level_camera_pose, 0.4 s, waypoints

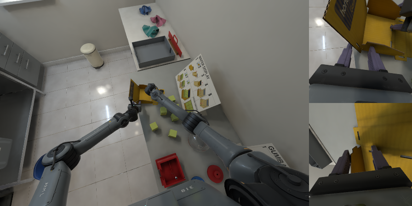R -27 803 492, 1 83 56, 1 56 -83, 55. L -145 780 340, -1 71 71, 100 0 2, 42. Base. Camera 1616, 0 92 40, 100 0 0
R493701373501583556501556417055 L464695335499571571600500502042 B500500500

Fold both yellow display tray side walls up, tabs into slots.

R494705372501585553501553415057 L464695335500571571600499501042
